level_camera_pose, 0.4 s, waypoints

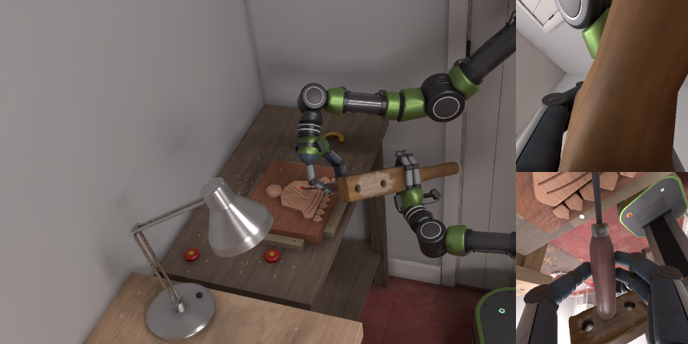R 20 1141 1314, 36 83 -43, 75 1 66, 22, tips 0 -18 144, 12 21 146, -12 20 146. L 204 1090 1341, -6 -70 72, -39 68 62, 0, tips 0 1 142, 12 -2 144, -12 -8 142. Base. Camera 1275, -10 63 77, 99 16 0
R505785579536583457575501566022t500500500i500500500m500500500 L551773585494430572461568562000t500500500i500500500m500500500 B500500500

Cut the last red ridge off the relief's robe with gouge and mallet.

R505785579536583457575501566007t500525489i500480492m500481493 L551772586496431572463568563000t500482488i500516492m500506498
